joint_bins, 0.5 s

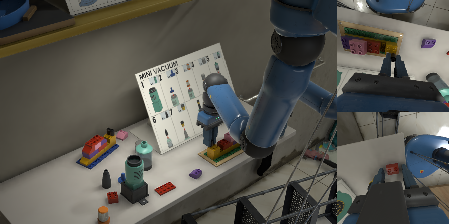R joints 22 -17 106 0 -89 80, 311 -309 18, 0 0 -100, -98 21 0, 49. L joints -36 11 85 0 -96 24, 427 -36 68, 1 0 -100, 21 98 0, 14. Torso joints 717. Base. Camera -319 1255 1132, 49 -68 -54, -80 -60 3

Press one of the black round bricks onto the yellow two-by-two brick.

128 128 128 128 128 128 134 125 121 137 124 136 130 17 128 128 128 128
